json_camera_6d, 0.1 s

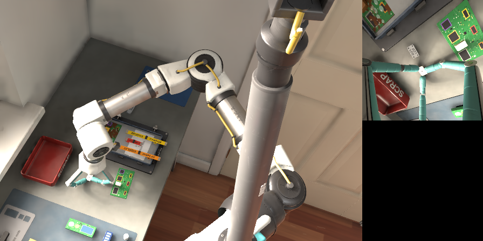R -300 195 1366, -24 48 84, 14 88 -46, 18, tips 0 -16 167, 10 6 167, -16 10 168. Camera 2037, 11 -55 -83
{"arm": {"position": [-0.300, 0.195, 1.366], "rotation": [0.959, -0.009, 0.284, 0.144, 0.876, -0.459], "gripper": 0.018, "thumb": [0.000, -0.016, 0.167], "index": [0.010, 0.006, 0.167], "middle": [-0.016, 0.010, 0.168]}}

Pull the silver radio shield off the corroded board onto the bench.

{"arm": {"position": [-0.300, 0.196, 1.368], "rotation": [0.959, -0.009, 0.285, 0.144, 0.877, -0.459], "gripper": 0.003, "thumb": [0.000, -0.008, 0.163], "index": [0.004, 0.003, 0.164], "middle": [-0.007, 0.004, 0.163]}}
